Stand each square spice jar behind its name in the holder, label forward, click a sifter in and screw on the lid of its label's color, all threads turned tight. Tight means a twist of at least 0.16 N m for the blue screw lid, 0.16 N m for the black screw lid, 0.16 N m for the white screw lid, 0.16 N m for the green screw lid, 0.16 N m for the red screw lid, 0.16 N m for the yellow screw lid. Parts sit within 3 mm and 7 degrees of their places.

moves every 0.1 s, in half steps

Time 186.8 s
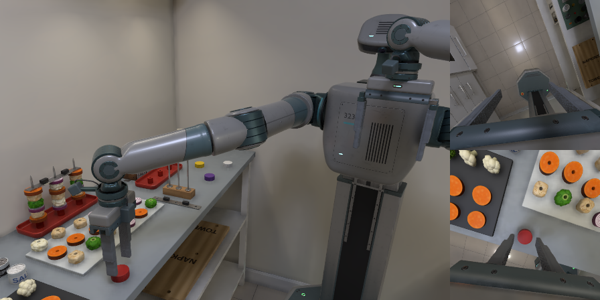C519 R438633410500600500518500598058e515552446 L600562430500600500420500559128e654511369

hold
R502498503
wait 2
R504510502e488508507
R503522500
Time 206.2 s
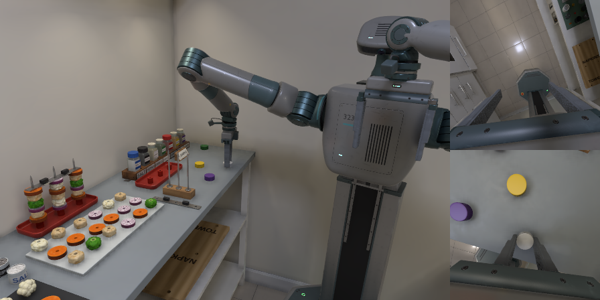C519 R506640600500600500518500598043e473520543 L599562430500600500420500559128e655512369

R484458499500494500500
R454436499500482500500
R426424498500468500500
R396422495500452500500
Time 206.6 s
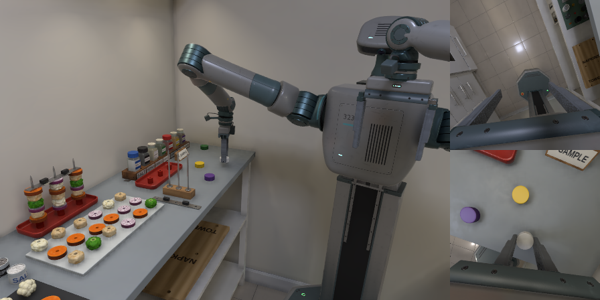C519 R500632600500600500510500599043e474516537 L599562430500600500420500559128e655512369

R378426497500438500500
R364432495500426500500
R358438497500418500500
R353444498501412502500
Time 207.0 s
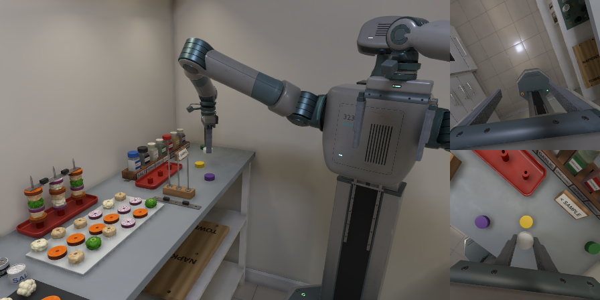C519 R479621599501600500473500596043e477512526 L599562430500600500420500559128e655512369

R352448496500408503500
R351452494500406503500
R351454494498404501500e504490515
R349458496500406503500
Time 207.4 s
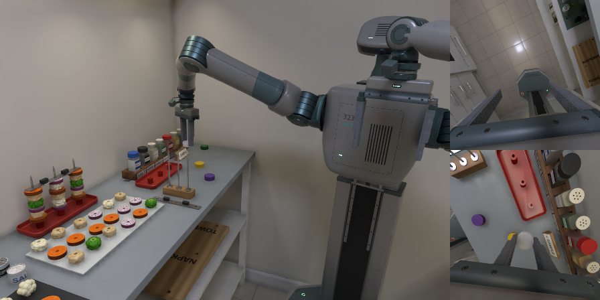C519 R455614598501600500429501570043e477510526 L599562430500600500420500560128e655512369

R350460497500410503500
R358464497500418503500
R366470495500428503500
R382482496500440503500
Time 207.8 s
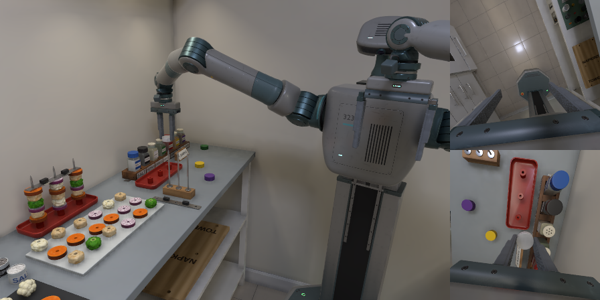C519 R432608598501600500405501530043e476512532 L599562430500600500420500559128e655512369

R400492497500454503500
R427506500500468503500
R453516500500480503500
R477514500
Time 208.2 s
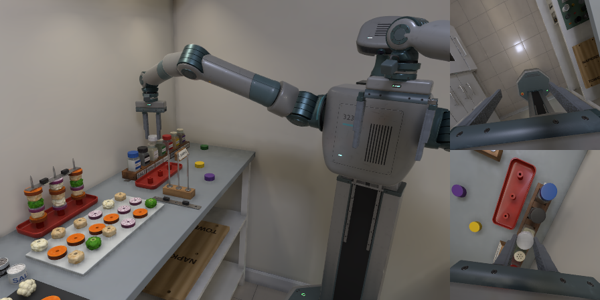C519 R418609597501600500400501509043e474518538 L599562430500600500420500559128e655512369

R492508499
hold
hold
hold
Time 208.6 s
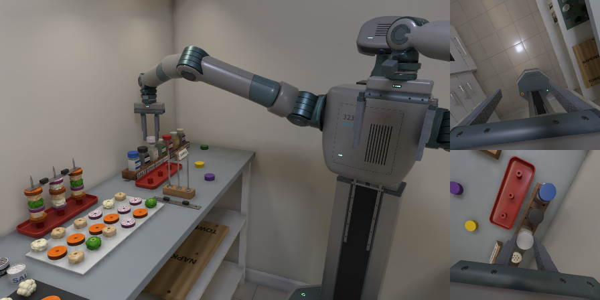C519 R416610597500600500400500507043e473519538 L599562430500600500420500559128e655512369

hold
R502500503
R501504504
R502516503
R502528503
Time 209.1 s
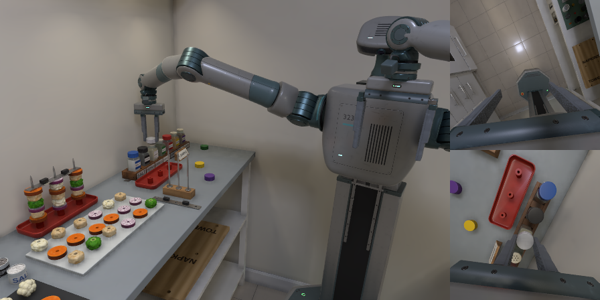C519 R416612597500600500400500507043e473520539 L599562430500600500420500559128e655512369

R504532502e495516506
R503528500500508500500e495516504
R503518500500542500500e494520495
R503508500500584500500e491528484
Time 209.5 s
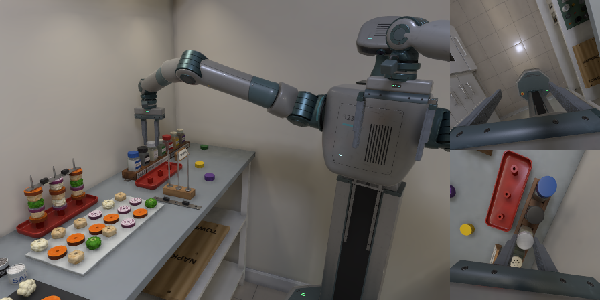C519 R416616598500600500402500518043e472522539 L599562430500600500420500560128e655512369

R504502499500616500500e488534481
R504502499500632500500
R503502500500638500500
R503502500500640500504e490536480
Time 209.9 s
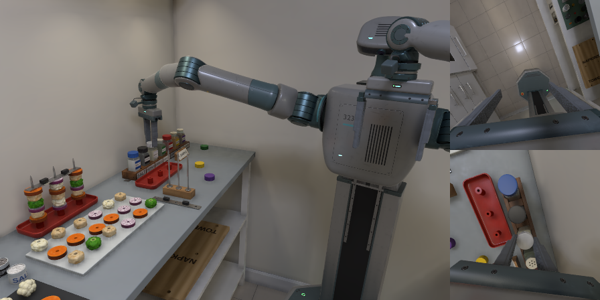C519 R416616597500600500437500577043e471527536 L599562430500600500420500559128e655512369

R503502500500642500500
R503502500500642500500
R503502500500642500500e494532485
R503502500500642500500
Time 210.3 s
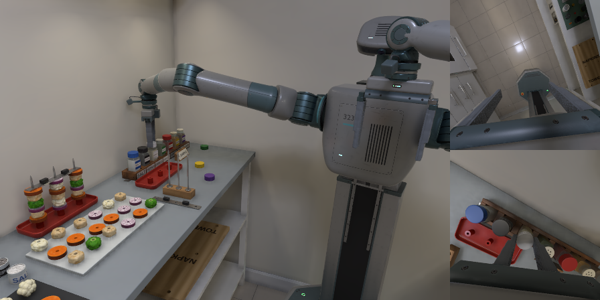C519 R416616597500600500508500600043e469532533 L599562430500600500420500560128e655512369

R503502500500642500500
R503502500500642500500e494530489
R503502500500642500500
R503502500500642500500e496526491
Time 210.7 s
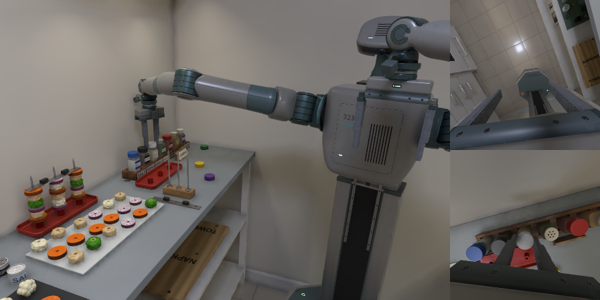C519 R416616597500600500576500565043e468536532 L599562430500600500420500560128e655512369

R503502500500642500500
R503502500500642500500e497522492
R504502502500642500500
R503502500500638500500
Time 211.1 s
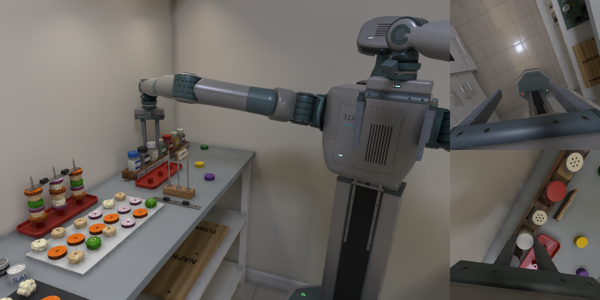C519 R416616597500600500600500504043e468539531 L599562430500600500420500559128e655512369

R504502502500624500500
R504502502500604500510e498516497
R506502501500570500508
hold
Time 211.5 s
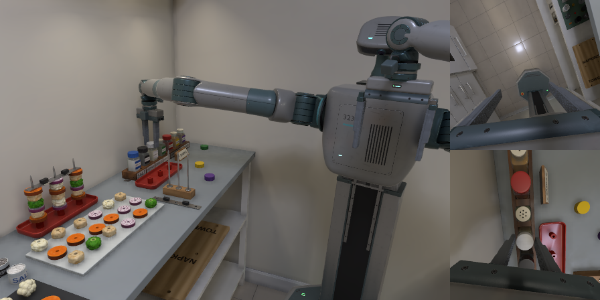C519 R416617597500600500583500444051e468542530 L599562430500600500420500559128e655512369

R503498500
R502496499500498500500
R502496499500456500500
R503496500500412500500e501492504
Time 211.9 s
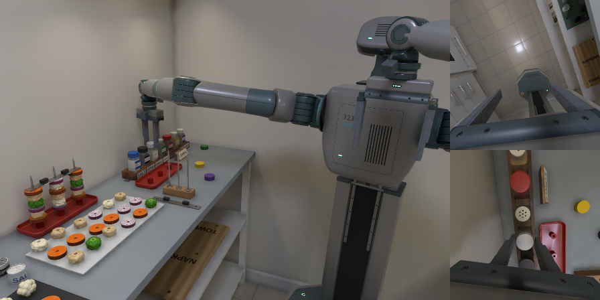C519 R416617597500600500587500451051e468542530 L599562430500600500420500560128e655512369

R503496500500376500500
R503496500500360500500e504482502
R503498500500354500500
R503498500500352500500e505476506
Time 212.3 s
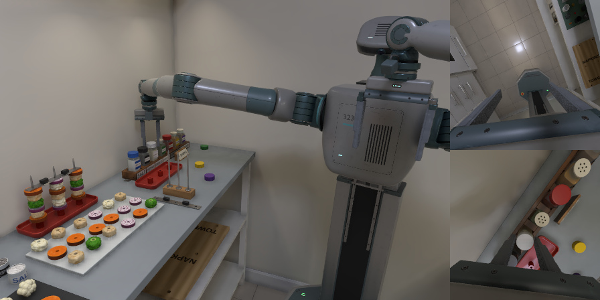C519 R416617597500600500597500523051e468539531 L599562430500600500420500560128e655512369

R504498499500352500500
R503496500500352500500
R503496500500352500500e505480506
R503496500500352500500
